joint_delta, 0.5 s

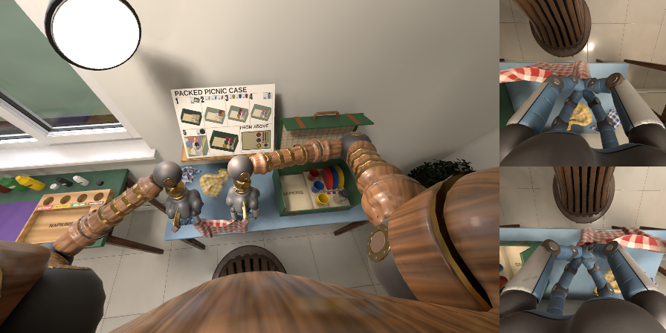R joints 34 63 -108 133 71 -93 59, 323 -15 286, -21 0 -98, 70 70 -15, 0, tips 0 -11 173, 9 -1 172, -1 8 171, -11 1 174. L joints -104 -51 68 142 62 -113 25, 328 208 288, -22 0 -98, -67 72 15, 5, tips 0 13 175, 9 2 173, -1 -11 174, -11 -2 174. Torso joints 555. Base. Camera 105 -8 1006, 53 -7 -84, -13 -99 0

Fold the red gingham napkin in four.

R505499474463443522467499t500518487i472501478m500473478r531499475 L500499475461429551459495t500478484i470497476m501532475r532501474 B500500500
